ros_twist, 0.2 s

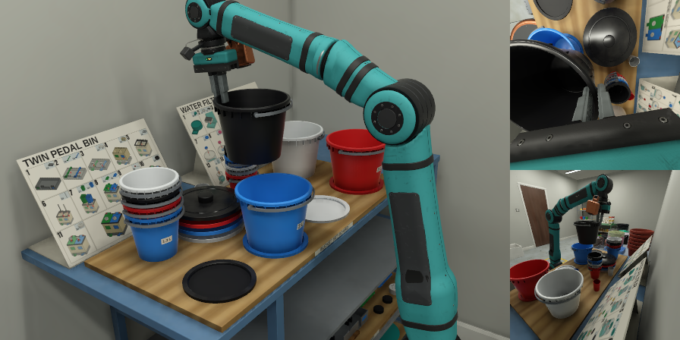R 658 -13 372, -12 -2 -99, 99 8 -12, 11. Camera -248 1043 722, 56 -74 -37, -80 -59 -4

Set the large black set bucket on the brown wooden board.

twist: {linear: {x: -0.089, y: 0.211, z: 0.010}, angular: {x: -0.03, y: 0.01, z: -0.56}}
gripper: {position: 0.007}
